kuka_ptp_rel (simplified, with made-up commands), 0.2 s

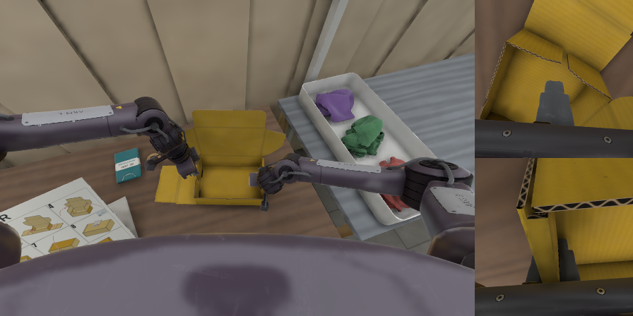R joints 49 36 -94 97 -38 -53 127, 442 -97 807, 41 -1 -91, 2 100 0, 9. L joints 79 47 -105 105 -61 -9 79, 424 151 913, 1 -17 -99, 92 39 -6, 0. Torso joints 842. Base. Head 0 60. Camera 124 2 1536, 50 0 -87, 0 -100 0

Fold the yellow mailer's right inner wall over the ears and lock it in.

R: PTP_REL {A1 1.41, A2 4.66, A3 -2.32, A4 1.79, A5 3.18, A6 2.64, A7 -2.21}
R: GRIP(6.5)
L: PTP_REL {A1 -1.27, A2 2.21, A3 1.02, A4 -0.26, A5 -0.74, A6 -1.08, A7 9.21}
SET_torso({t1 1.0})
SET_base({forward -0.2, left -0.1, turn_left -0.06})
